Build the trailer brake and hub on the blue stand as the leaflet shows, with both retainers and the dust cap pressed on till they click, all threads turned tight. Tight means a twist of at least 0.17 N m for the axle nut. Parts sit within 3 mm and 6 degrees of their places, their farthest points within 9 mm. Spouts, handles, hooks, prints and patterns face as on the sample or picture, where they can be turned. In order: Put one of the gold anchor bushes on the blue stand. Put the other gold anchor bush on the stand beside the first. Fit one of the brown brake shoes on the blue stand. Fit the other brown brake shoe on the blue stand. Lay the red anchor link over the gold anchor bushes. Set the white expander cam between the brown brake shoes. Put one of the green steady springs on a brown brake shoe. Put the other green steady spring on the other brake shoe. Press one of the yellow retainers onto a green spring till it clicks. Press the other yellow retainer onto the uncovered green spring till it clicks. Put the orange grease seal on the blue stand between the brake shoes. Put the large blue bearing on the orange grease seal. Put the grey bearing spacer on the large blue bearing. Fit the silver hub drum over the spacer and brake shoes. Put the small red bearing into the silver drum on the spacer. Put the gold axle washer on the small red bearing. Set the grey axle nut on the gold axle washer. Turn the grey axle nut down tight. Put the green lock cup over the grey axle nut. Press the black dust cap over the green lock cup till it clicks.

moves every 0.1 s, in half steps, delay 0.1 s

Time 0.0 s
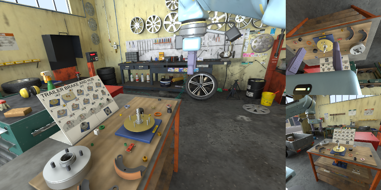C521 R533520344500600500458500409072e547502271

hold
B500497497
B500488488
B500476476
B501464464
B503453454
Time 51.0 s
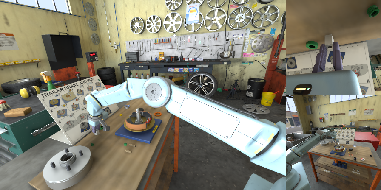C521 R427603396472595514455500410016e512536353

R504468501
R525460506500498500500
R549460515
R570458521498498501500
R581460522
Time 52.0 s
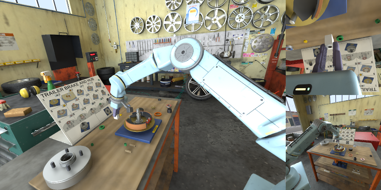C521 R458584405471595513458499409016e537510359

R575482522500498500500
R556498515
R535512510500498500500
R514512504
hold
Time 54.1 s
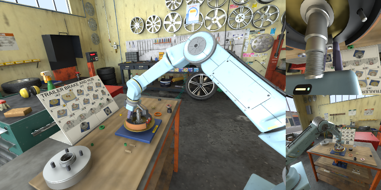C521 R473592409470595512458498409016e550506364

hold
R500500500500500500510
R500500500500500500506
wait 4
R499500498
R499494498
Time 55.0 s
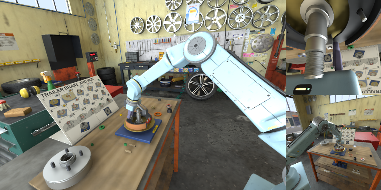C521 R473592409470595512458498409022e550506364

R499478498
R498462494500502500500
R494466462494516496500
R489480428487530492500
R487494408483540487500
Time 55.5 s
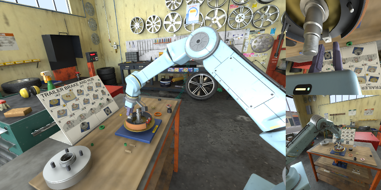C521 R473586406472595511453497412022e549502360

R489502401482548485500
R486510393482552483500
R488520399484554482500
R491546421486550482500
R493564441488544483500
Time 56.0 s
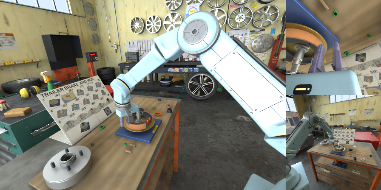C521 R470588379489599505419494442022e538495344

R497564472494532487500
R501548489498520492500
R501526497499510496500e490516509
hold
hold
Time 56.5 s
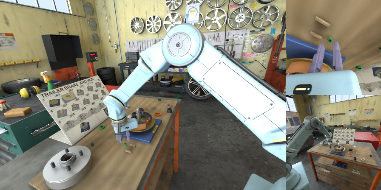C521 R469601371500600500406500466022e529502342

hold
R501516502
R503530503
R503530501
R502522499
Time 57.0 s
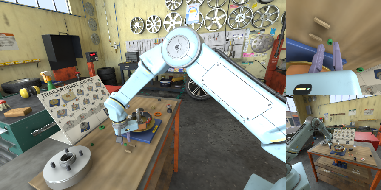C521 R469605371500600500406500466022e528503344

R500514500
hold
R500510500498500501478
hold
hold
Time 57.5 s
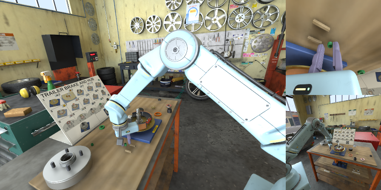C521 R470606371501600500406501466022e527504344

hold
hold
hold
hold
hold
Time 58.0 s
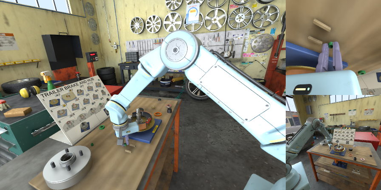C521 R470607371501600500406501466011e527505344

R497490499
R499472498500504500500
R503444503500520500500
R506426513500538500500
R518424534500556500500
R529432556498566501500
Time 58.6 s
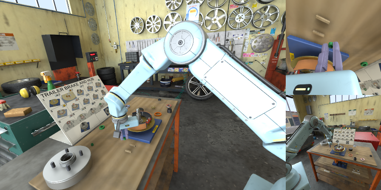C521 R470596372500600500402500480012e530499341

R539456575498568501500
R541480579500562500500
R534494565500546500500
R524496547500528500500
R513498525500514500500
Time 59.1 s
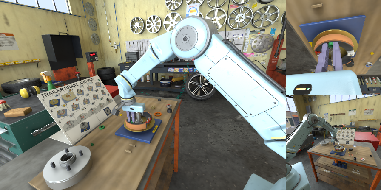C521 R479586390500600499407500537011e535497343

hold
hold
R500506500
R498510501
R497512499
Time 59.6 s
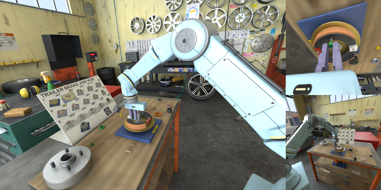C521 R481586394500600499409500542011e535498345

R499510498
R500510500
R500512500
R500514500
R500516500
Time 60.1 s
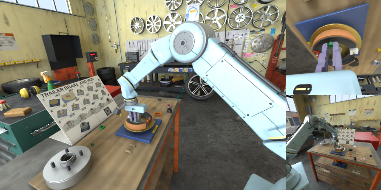C521 R481589393500600499409500542011e534499345

R500514500
R500510500
R500506500
hold
R500500500
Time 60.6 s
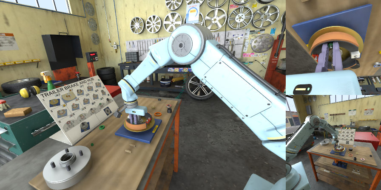C521 R481592393500600499409500542011e533500346

hold
R500500500500500500510
R500500500500500500506
hold
hold
hold
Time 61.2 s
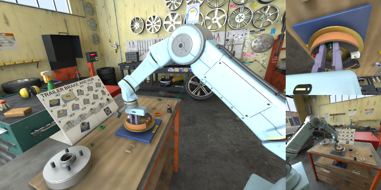C521 R481592393500600499409500542017e533500346

hold
R498498501
R498496501
R498484501
R494472500500502500505
R467476490497508503500
R437492481494514508500
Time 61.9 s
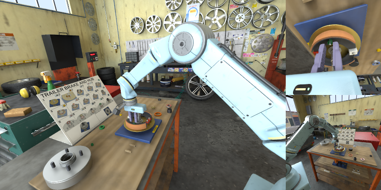C521 R479588393499600499410500544021e534500345

R414508474491522511500
R404516470489526512500
R404520470488528514500
R404520470486530515500
R404518470483528514500e461556509
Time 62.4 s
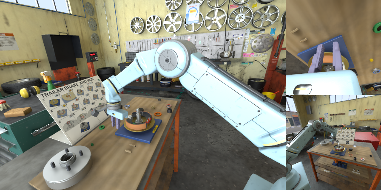C521 R455591386487599491423496563022e524509345

R402520471485528513500e461560509
R407524472485526513500e457566504
R415530473487522511500e458568499
R439534482490516508500
R465532490493510504500
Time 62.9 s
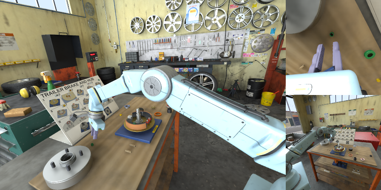C521 R431597378475595482440499580022e512526346

R486520496497506503500
R496506499499502503500
hold
hold
R503516497
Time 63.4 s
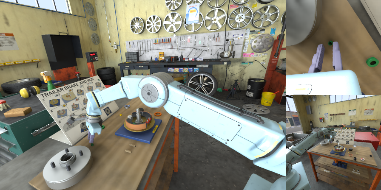C521 R428601377472594480443500582022e509531346

R505530496
R503532497
R502524499
hold
R500504500
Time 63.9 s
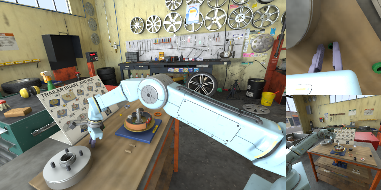C521 R428607376472594480443500582022e509533347

hold
R500500500500500500478
hold
hold
hold
hold
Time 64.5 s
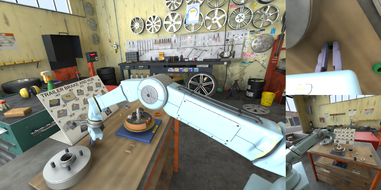C521 R428607376472594480443500582012e509533347

hold
hold
hold
R500484500
R505468503
R524456515500496500500
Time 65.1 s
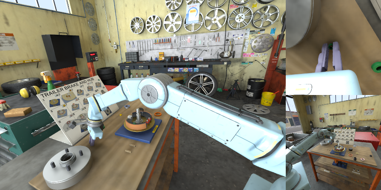C521 R428605377472594480443500582011e509532347

R548456531500490500500
R567452545500486500500
R577454549499486498500
R583454553499484498500
R583456553501482497500
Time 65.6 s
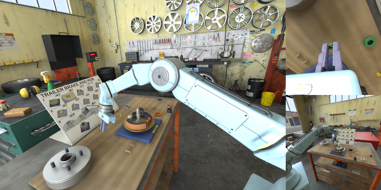C521 R444592387474594478434500576011e519521351

R580456552499482498500
R583454553500482500500
R583454553500480500500
R582454551500480500500
R580456552499482498500
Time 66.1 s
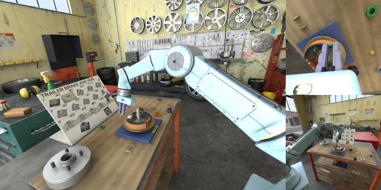C521 R467580402479594474422500562011e533513358

R581458554499482498500
R583468555500482500500
R581488554498482501500
R559530538498484501500
R532570521500488500500
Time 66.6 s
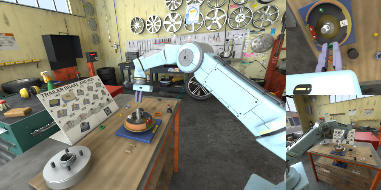C521 R489573416483594470412500548011e544512366

R513570506500490500500
R504554501e503520516
R500526500500498500500
R500508500
hold
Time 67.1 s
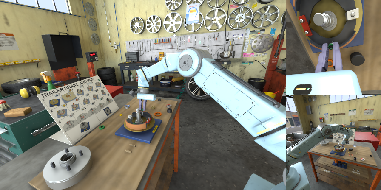C521 R492586418485594469409500542011e546517370

hold
R500504500
R500508500
R500510500
R500508500
R500508500
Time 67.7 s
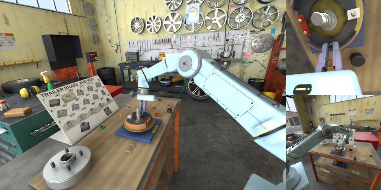C521 R492588418485594469409500542011e546517371

R500512500
R500514500
R500514500
R500514500
R500512500
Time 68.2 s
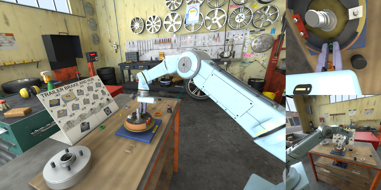C521 R492591418485594469409500542011e546519371

hold
hold
hold
R500500500500500500510
R500500500500500500506
hold
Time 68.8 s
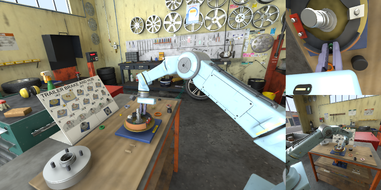C521 R492592418485594469409500542013e546519371

hold
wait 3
R498494501
R498478501
R502464506501502497508
R514474531508514491500
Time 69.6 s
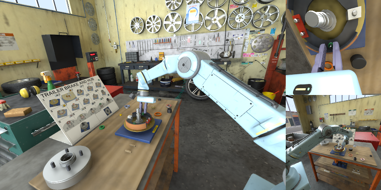C521 R491589418485594469410500543017e546519371

R526498559514526485500
R534520573519538481500
R535532575524544477500
R529546564525544479500
R522556548522540484500
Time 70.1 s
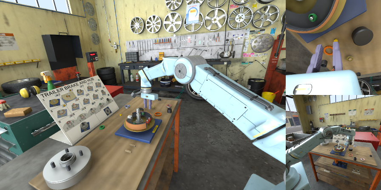C521 R499592435495599488428504569025e543523372

R514550529518530490500
R506538513511518494500
R501520504506508498500
hold
R500500500
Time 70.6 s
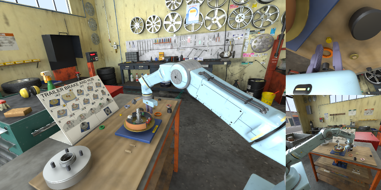C521 R502602440500600500443500582025e540527372

hold
R500502500
R501512497
R503526497
R503528497
R503522497
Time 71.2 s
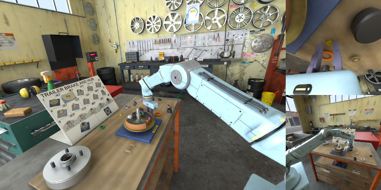C521 R502606440500600500443500582025e540527373

R501510497
R500504500
hold
R500500500500500500481
hold
hold
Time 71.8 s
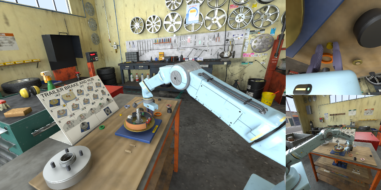C521 R502608439500600500443500582024e540528373

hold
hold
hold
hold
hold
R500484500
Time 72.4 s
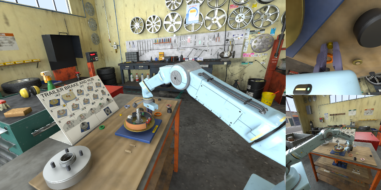C521 R502608439500600500443500582014e540528373

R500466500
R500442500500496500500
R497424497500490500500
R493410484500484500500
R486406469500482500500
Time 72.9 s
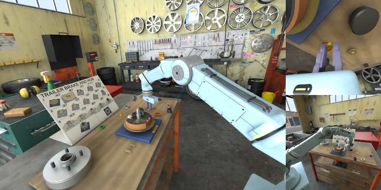C521 R502594439500600500438500579015e541523371

R474422445500482500500
R464440428500480500500e501436451
R457454413500478500500
R458464411499478498500
R456468409497478499500
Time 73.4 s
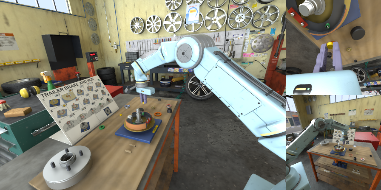C521 R493576421500600500424499566014e541506359

R456470409498478501500
R456482409500480500500
R456502411500480500500
R469542438500482500500
R485572467500484500500
